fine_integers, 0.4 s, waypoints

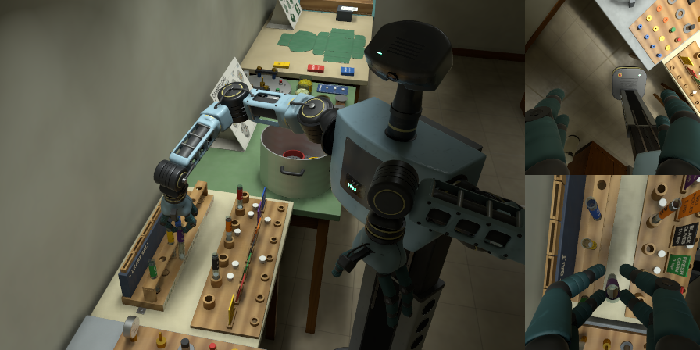R 393 -433 224, -15 -20 -97, -79 61 0, 15, tips 19 -16 131, 19 16 131, -19 16 131, -19 -16 131. L 350 216 526, 0 0 -100, 0 -100 0, 112, tips 19 66 131, 19 -66 131, -19 -66 131, -19 66 131. Base. Camera 853 563 1189, -49 -64 -59, -81 59 2
39271,-43350,22437,12813,-26138,1686,1540,1873,-1558,13115,1857,1602,13139,-1857,1582,13120,-1857,-1587,13103,34968,21641,52584,-31413,-25,22,11170,1857,6611,13104,1857,-6607,13105,-1857,-6607,13105,-1857,6615,13101,0,0,0

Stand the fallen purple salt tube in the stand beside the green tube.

44341,-46957,23609,16003,-24035,2579,1568,1872,-1578,13121,1857,1538,13173,-1857,1305,12984,-1857,-1334,13025,35035,21616,52572,-31418,-24,15,11170,1857,6611,13104,1857,-6607,13105,-1857,-6607,13105,-1857,6615,13101,-9,-7,-2
